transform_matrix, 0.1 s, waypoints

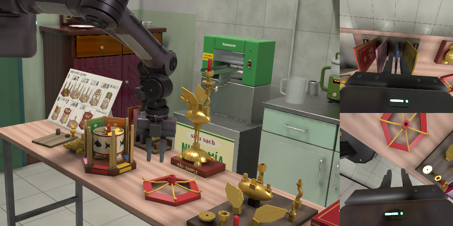R 460 -280 931, 0 0 -100, 93 -37 0, 26. L 581 283 890, 2 -4 -100, 45 -89 4, 20. Base. Camera 129 -1418 1392, 30 92 -26, 95 -30 4
right matrix: 0.365 0.931 0.000 0.460 0.931 -0.365 0.004 -0.280 0.004 -0.002 -1.000 0.931; gripper: 0.026
left matrix: 0.891 0.453 0.017 0.581 0.453 -0.891 -0.036 0.283 -0.001 0.040 -0.999 0.890; gripper: 0.020
base: 0.000 0.000 0.000

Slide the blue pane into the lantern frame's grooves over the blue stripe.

right matrix: 0.365 0.931 0.005 0.460 0.931 -0.365 -0.007 -0.281 -0.004 0.007 -1.000 0.931
left matrix: 0.891 0.453 0.019 0.582 0.454 -0.890 -0.036 0.282 0.000 0.041 -0.999 0.872
